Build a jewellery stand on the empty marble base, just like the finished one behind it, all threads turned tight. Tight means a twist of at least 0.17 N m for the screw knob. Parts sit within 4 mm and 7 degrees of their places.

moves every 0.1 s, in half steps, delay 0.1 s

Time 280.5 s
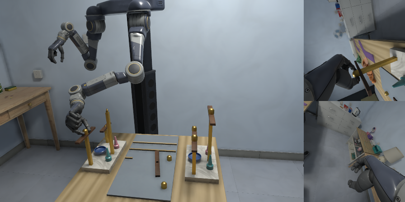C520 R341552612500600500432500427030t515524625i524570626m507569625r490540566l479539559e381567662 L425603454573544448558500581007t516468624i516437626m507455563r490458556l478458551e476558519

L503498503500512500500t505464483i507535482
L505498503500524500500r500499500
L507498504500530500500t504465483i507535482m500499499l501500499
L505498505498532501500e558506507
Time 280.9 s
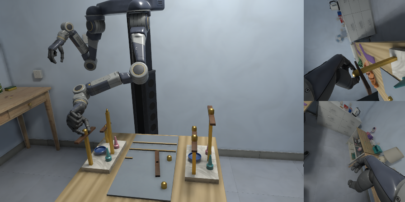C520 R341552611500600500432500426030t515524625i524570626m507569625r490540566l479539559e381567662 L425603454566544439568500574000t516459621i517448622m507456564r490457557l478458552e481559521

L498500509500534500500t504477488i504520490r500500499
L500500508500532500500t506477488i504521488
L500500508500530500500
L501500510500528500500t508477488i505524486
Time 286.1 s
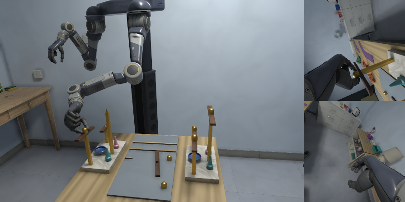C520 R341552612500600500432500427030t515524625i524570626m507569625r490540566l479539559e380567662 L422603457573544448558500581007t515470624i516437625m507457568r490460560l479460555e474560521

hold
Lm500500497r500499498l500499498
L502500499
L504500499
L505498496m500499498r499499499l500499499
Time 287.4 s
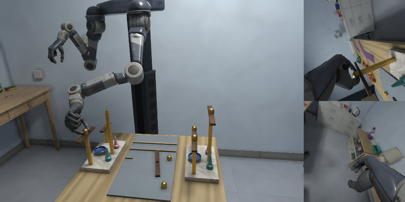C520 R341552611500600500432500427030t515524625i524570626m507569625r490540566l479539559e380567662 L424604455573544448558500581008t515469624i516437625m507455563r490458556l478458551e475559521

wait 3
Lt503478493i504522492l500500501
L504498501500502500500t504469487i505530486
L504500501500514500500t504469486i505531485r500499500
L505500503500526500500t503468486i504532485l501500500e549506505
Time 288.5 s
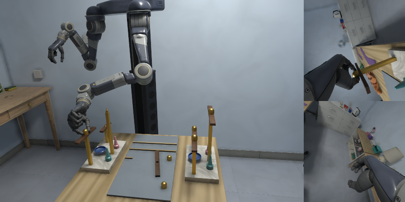C520 R341552612500600500432500427030t515524625i524570626m507569625r490540566l479539559e381567662 L424604455560544433575500566006t516467623i515436626m507455563r490457556l478458551e488561523

L503500503500520500500
hold
L500500500
L502500499
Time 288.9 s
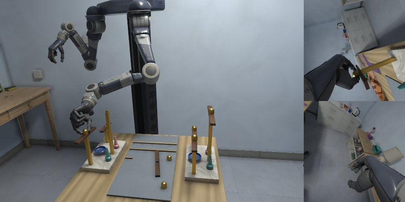C520 R341552612500600500432500427030t515524625i524570626m507569625r490540566l479539559e380567662 L424603455549543425584500554006t517466623i516436626m507455563r490457556l478458551e495562525

Lt502475490i505530486
Lt501482494i503523491m500500499r500500499l500500499
Lt501491497i502512496
Lt501499499i501500500m500500501r500500501l500500501
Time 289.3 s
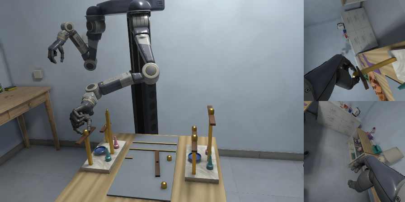C520 R341552611500600500432500427030t515524625i524570626m507569625r490540566l479539559e380567662 L424604455549544424584500554006t515468624i515438625m507455562r490457556l478458551e496562525

Lt501500499i501498500m500500501r500500501l500500501
Lt500501500i500497500
Lt500502500i500497500
Lt500505501i500496500m500501503r500501502l500500501
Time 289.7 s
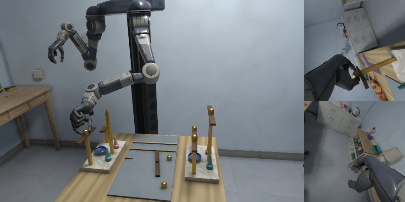C520 R341552612500600500432500427030t515524625i524570626m507569625r490540566l479539559e380567662 L424604455549544424584500554009t516469623i516434626m507455563r490457556l478458551e496562525

Lt500505501i500498500m500501506r500502503l501502505
Li499499500m500500506r500503504l501502503
Lm499500506r500501506l501503504
Lt500501500m499500502l500501504
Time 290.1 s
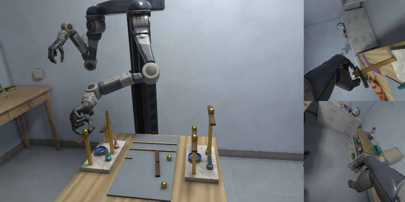C520 R341552611500600500432500427030t515524625i524570626m507569625r490540566l479539559e380567662 L424604455549544425584500554016t515474624i515431626m507456569r490460560l478460555e496562525

Lm500500502
Lm500500502r500500502
Lr500500502l501500501
Lt500504500i500497500m500500502
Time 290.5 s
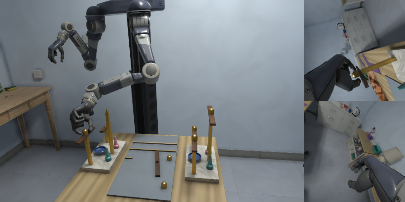C520 R341552611500600500432500427030t515524625i524570626m507569625r490540566l479539559e380567662 L424604455549544425584500554016t515475624i515431626m506456572r490460565l478461559e496562525

hold
hold
L502498501499500502500m500500501
hold
L501500502500500500500
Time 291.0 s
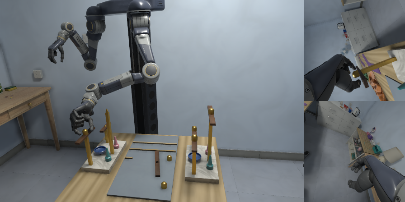C520 R341552611500600500432500427030t515524625i524570626m507569625r490540566l479539559e380567662 L424604455549544424584501554021t515478624i515428626m506456574r490459566l479461559e496562525

hold
hold
L502492501
L502484501
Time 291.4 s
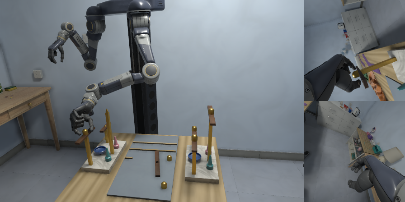C520 R341552611500600500432500427030t515524625i524570626m507569625r490540566l479539559e380567662 L424604455549544424584500554021t515478624i515428626m506456574r490459566l479461559e496562525

L502468501
L502446499e509488487
L502434499e510486483
L502432501e506488484
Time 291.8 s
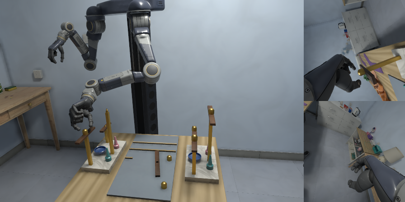C520 R341552612500600500432500427030t515524625i524570626m507569625r490540566l479539559e381567662 L424594455549544424584501554021t515478624i515428626m506456574r490459566l479461559e498560523

L502442501
L502460501
L502478501
hold
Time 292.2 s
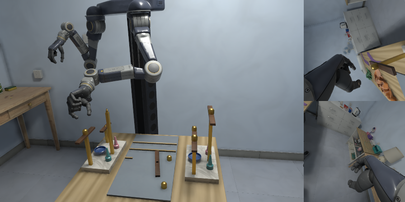C520 R341552611500600500432500427030t515524625i524570626m507569625r490540566l479539559e380567662 L424584455549544424584500554021t515478624i515428626m506456574r490459566l479461559e498559522

hold
L501498502
hold
B498503498
B491510491
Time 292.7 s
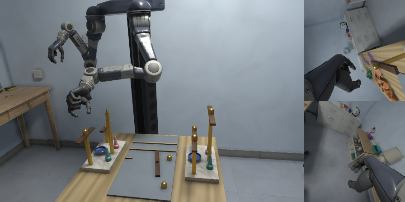C520 R341552612500600500432500427030t515524625i524570626m507569625r490540566l479539559e380567662 L424583455549544424584500554021t515478624i515428626m506456574r490459566l479461559e498558521

B483521481
B475531471
B469539465
B464544461
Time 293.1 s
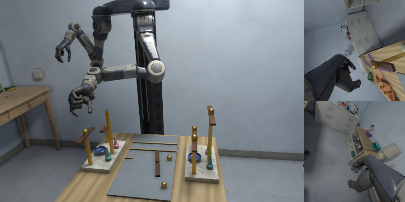C520 R354553619501600500427501431030t515524625i524570626m507569625r490540566l479539559e394567666 L426583457544543421587500548021t515478624i515428626m506456574r490459566l479461559e504559519

B463547459
B465545459
B468541462
B473534468
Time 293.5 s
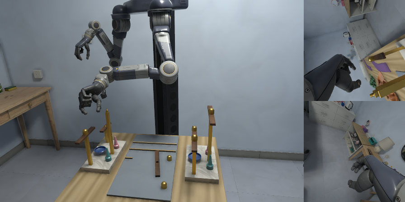C520 R382552629500600500419500441030t515524625i524570626m507569625r490540566l479539559e426567671 L434583459533544416593501537021t515478624i515428626m506456574r490459566l479461559e517558511

L496500501 B479526477
B488515486
hold
hold
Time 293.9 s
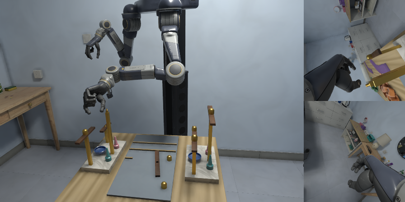C520 R397552632500600500416500446030t515524625i524570626m507569625r490540566l479539559e445567672 L437583460528544414595501531021t515478624i515428626m506456574r490459566l479461559e524558506

hold
hold
hold
hold
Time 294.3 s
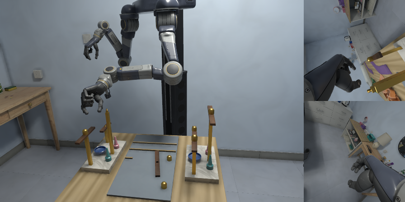C520 R393553633501600500416501446030t515524625i524570626m507569625r490540566l479539559e445567672 L434583460528543414595500531021t515478624i515428626m506456574r490459566l479461559e523558506

hold
hold
hold
hold
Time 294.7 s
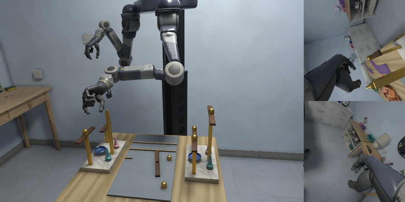C520 R395552633500600500416500446030t515524625i524570626m507569625r490540566l479539559e445567672 L435583460528544415595500531021t515478624i515428626m506456574r490459566l479461559e524558506

Li500499500
Lt500505501i501493501m499500506
Lt500516502i500482501m499496524
Lt500527500i503474500m498472544
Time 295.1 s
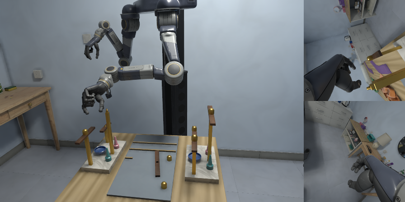C520 R395552633500600500416500446030t515524625i524570626m507569625r490540566l479539559e445567672 L435583460528544414595500531026t515481625i516423626m506457579r490459566l479461559e524558506

Lt500527497i506477498m500448541
Lt500518497i506485497m499452523
Li505494498m503468505
Lm502483500
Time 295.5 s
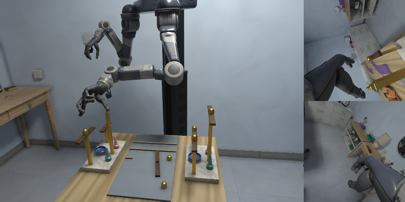C520 R395552633500600500416500446030t515524625i524570626m507569625r490540566l479539559e445567672 L435583460528544414595500531094t515511623i521398625m505406625r490459566l479461559e524558506

Li502496499
hold
L504500499t500495501i501504500m500508500
L511504495504496501500t500489501i500512500m500512500
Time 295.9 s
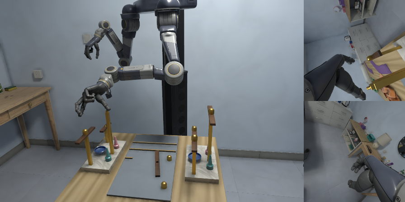C520 R395552633500600500416500446030t515524625i524570626m507569625r490540566l479539559e445567672 L435583460528544414595500531096t515511623i524398625m507396625r490459566l479461559e524558506

L522508488509490504500t500485501i500510500m500512500
L537514477514484506500t500487500i500506498m500512500
L550522470519478509500t500488500i500508499m500512500
L557526466524476512500t500487500i500512500m500512500
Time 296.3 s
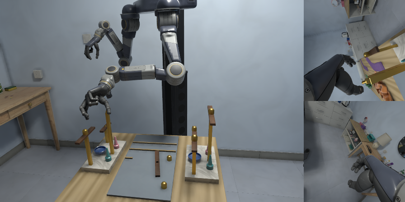C520 R395552633500600500416500446030t515524625i524570626m507569625r490540566l479539559e445567672 L443587456535554423591501542067t515494624i524411625m506413625r490459566l479461559e527560508

L558526463525474514500t500487500i500513500m500512500
L560526461523474514500t500489500i500512500m500511500e521502507
L560528461523474514500t500498500i500501500m500502500
L562526460521474515500t500502500i500501500m500501500
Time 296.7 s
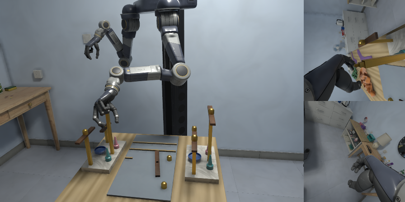C520 R395552633500600500416500446030t515524625i524570626m507569625r490540566l479539559e445567672 L454593449542569440582500557040t515481624i524425625m506426625r490459566l479461559e531561510

L560526463519474517500t500501500i500501500m500501500
L560526463520474519500t500494499i500505499m500504499r500500499
L562528462520474519500t500496500i500504500m500502500r500501500
L562528462518474520500t500496500i500502500m500502500e519500507
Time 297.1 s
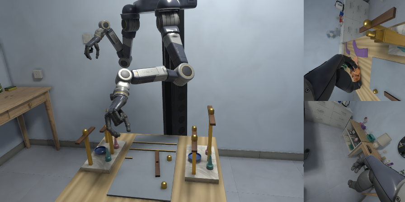C520 R395552633500600500416500446030t515524625i524570626m507569625r490540566l479539559e445567672 L469601439541584464566500575036t515479624i524427625m506428625r490460565l479461559e535562513

L563528464516474520500t500501500i500499500m500500501r500500501e518498505
L564526462514474521500t499500500i500500501e516498506
L564526462513474523500t500501500i500500501e514500506
L563528464513474523500i500501500e514500505
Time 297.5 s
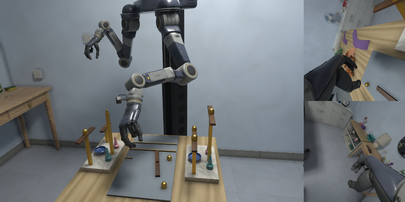C520 R395552633500600500416500446030t515524625i524570626m507569625r490540566l479539559e445567672 L483608431531593482550500587036t515479624i524427626m506428626r490460566l479461559e539562515

L563528464511474524500e513498501
L565528463509474525500
L565530463509474526500
L563530464507474527500
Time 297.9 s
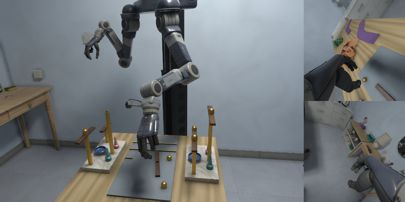C520 R395552633500600500416500446030t515524625i524570626m507569625r490540566l479539559e445567672 L494614424517598494534500594036t515479624i524428625m506428626r490460566l479461559e541562515

L558538469506476523500
L538562481505482517500
L519574493501488512500
L506560500
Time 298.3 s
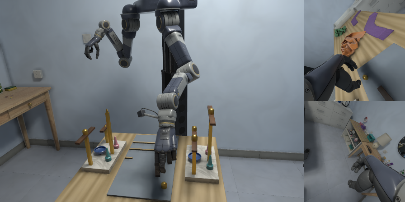C520 R395552633500600500416500446030t515524625i524570626m507569625r490540566l479539559e445567672 L504626418502600500518499598036t515479624i524428625m506428626r490460566l479461559e542561514

L501536502
L501514502
hold
hold
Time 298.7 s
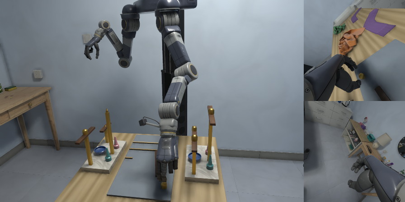C520 R395552633500600500416500446030t515524625i524570626m507569625r490540566l479539559e445567672 L504633418500600500517500599036t515479624i524428625m506428626r490460566l479461559e539562514

hold
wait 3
L499498502
hold
hold
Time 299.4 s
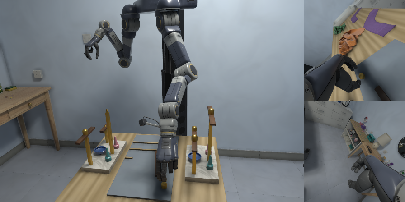C520 R395552633500600500416500446030t515524625i524570626m507569625r490540566l479539559e445567672 L504633418501600500517500599036t515479624i524428625m506428626r490460566l479461559e539562514

L499512502
L498528501
L498542499
L500546500
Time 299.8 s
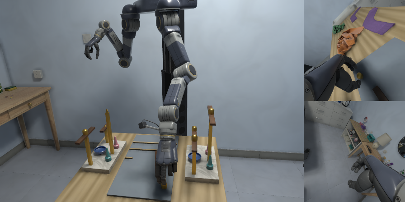C520 R395552633500600500416500446030t515524625i524570626m507569625r490540566l479539559e445567672 L504638418501600500517500599036t515479624i524428625m506428626r490460566l479461559e538561513

L501534502
L501518502
L501506502
Le503494495
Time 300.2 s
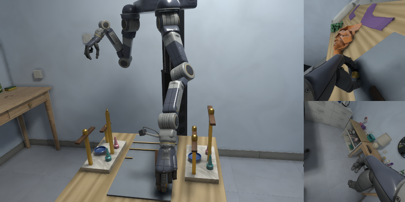C520 R395552633500600500416500446030t515524625i524570626m507569625r490540566l479539559e445567672 L503645418501600500517500599036t515479624i524428625m506428626r490460566l479461559e534561510

hold
L502498501
Lt500496500i500504500m500505499
Li500505500m500506499
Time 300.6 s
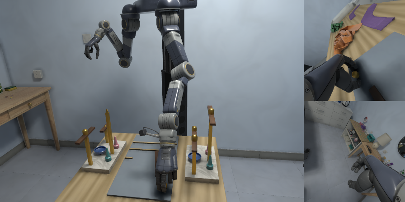C520 R395552633500600500416500446030t515524625i524570626m507569625r490540566l479539559e445567672 L504644418501600500517500599036t515479624i524428625m506428626r490460566l479461559e535560510

Lt500496500i500505500m500506500
Lt500496500i500505500m500504500
Lt500496500i500505500m500505500
Lt500496500i500505500m500505500
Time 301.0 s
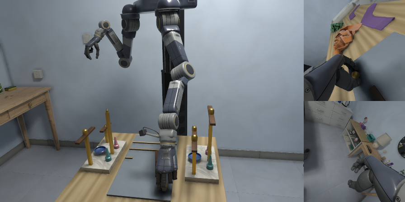C520 R395552633500600500416500446030t515524625i524570626m507569625r490540566l479539559e445567672 L504644418501600500517500599024t515474624i524435625m506435625r490460566l479461559e535560510

Lt500496500i500505500m500505500
Lt499501500i500505500m499500500
Li500505500m500499500
Li500505500
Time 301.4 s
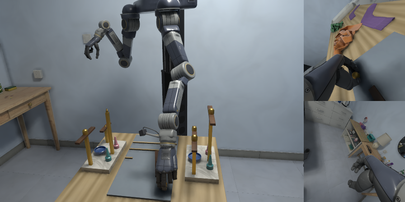C520 R395552633500600500416500446030t515524625i524570626m507569625r490540566l479539559e445567672 L504644418501600500517500599018t515473625i524441626m506438626r490460566l479461559e535560510

Li500506500
Lt501496499i500502499m500502499
Lt501491498i499502498m500504498r500500498l500500499
Lr500500497l500500497
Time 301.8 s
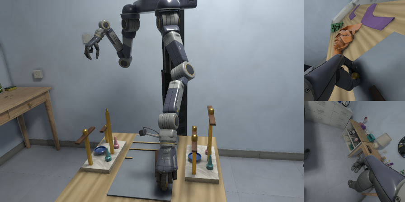C520 R395552633500600500416500446030t515524625i524570626m507569625r490540566l479539559e445567672 L504644418501600500517500599016t515473624i524445626m506438625r490460566l479461559e535560510

L501496502i499503499
L501484502t501492499i499504499m500504499r500500497l501500497
L501468502t501491498i499505499r500500497
L501442502l501499498
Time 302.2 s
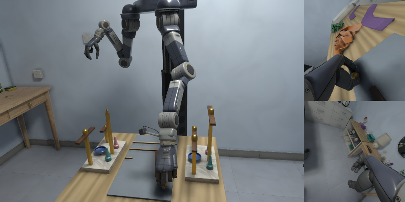C520 R395552633500600500416500446030t515524625i524570626m507569625r490540566l479539559e445567672 L504642418501600500517500599015t515471624i524444625m507438625r491460562l479461556e535560510

L502418501501498502500t501490498i499505498m499506498r500500497l500500498
L502402501i499506498l500500498
L501396502t501488497r500500497l500500498e526494505
L501394502t501487496i499506498m500507497l500499498e524490496
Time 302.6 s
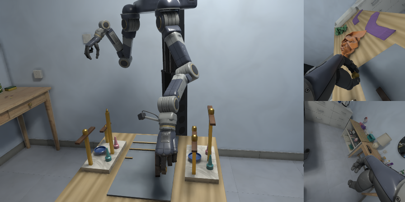C520 R395552633500600500416500446030t515524625i524570626m507569625r490540566l479539559e445567672 L504621418500600500516500599014t515470624i524445625m506439625r491460559l479460553e542561515

L501394502500498500500t501486496r499499498e520486490
L500394500l500499499
L497394505l500499499
L488398516502498499500r500499499
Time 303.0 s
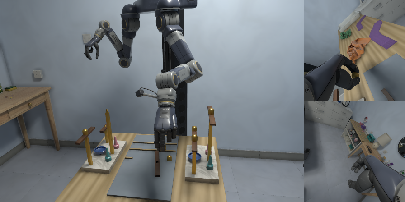C520 R395552633500600500416500446030t515524625i524570626m507569625r490540566l479539559e445567672 L503597419500600499515501599013t515470624i524445625m506439625r490459557l479459551e546558512

L476408532502496499500
L456432552500494500500e497500497
L443458570500492500500t500487496r500498499e489510505
L435480578500492500500e479518514
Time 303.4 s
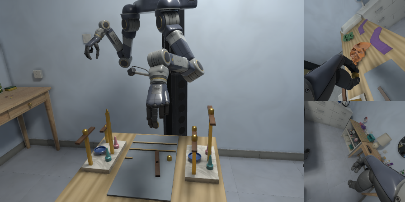C520 R395552633500600500416500446030t515524625i524570626m507569625r490540566l479539559e445567672 L496583427500600500511500599013t515470624i524445625m506439625r490458556l478459551e546557511

L431494581500494500500e473520516
L432500583502494499500e471520514
L431500581502492499500e467518509
L433500581500492500500e464514506
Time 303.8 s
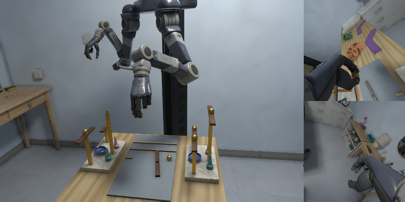C520 R395552633500600500416500446030t515524625i524570626m507569625r490540566l479539559e445567672 L481581445500600500505500600013t515470624i524445625m506439625r490457556l478459551e541562515

L431500581500492500500e464512504
L433500581502492499500e460506497
L433500581502494499500e459504493
L433498581500494500500e454502490
